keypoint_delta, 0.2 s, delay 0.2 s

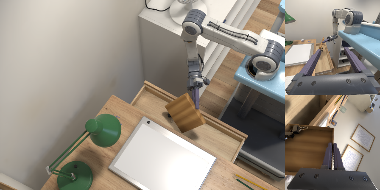R 189 1397 632, -2 8 -100, 49 -87 -8, 5. L 553 1217 395, -65 18 74, 73 -13 67, 80. Camera 1630, -4 89 45, 100 5 0

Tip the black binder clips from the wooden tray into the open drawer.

R521532527523458497525473505 L500500500
